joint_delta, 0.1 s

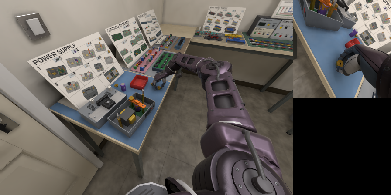R joints 92 55 -117 46 148 -66 -86, 547 -390 18, -1 0 -100, 49 87 0, 16, tips 13 25 104, 20 54 105, 5 53 105, -9 36 47, -18 35 43. Torso joints 601. Base. Head -31 46. Camera 121 -45 483, 60 -36 -72, -51 -86 0

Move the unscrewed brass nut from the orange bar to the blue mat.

R472506554501462499510485t501516495i499492497m500492497r500500500l500500500 B500500500
